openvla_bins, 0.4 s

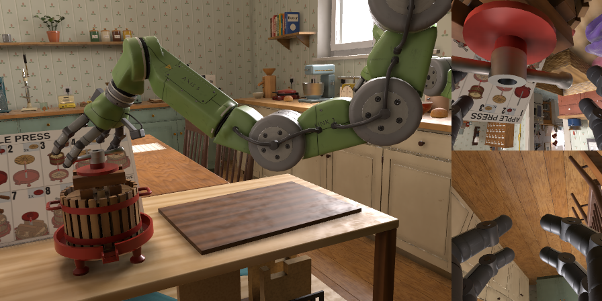R 504 -171 1359, -3 81 59, -99 7 -14, 26, tips 19 -21 146, 18 21 146, -18 21 147, -18 -21 146. L -306 -2 841, -59 69 42, -40 21 -89, 113, tips 19 65 147, 18 -64 147, -18 -64 147, -18 64 147. Base. Camera 413, -4 -98 -21

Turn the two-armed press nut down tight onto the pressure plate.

128 128 128 128 128 128 53 128 128 128 128 128 128 128 128 128 128 128 128 137 129 122 128 128 128 233 128 128 128 128 128 128 128 128 128 128 128 128 128 128 128
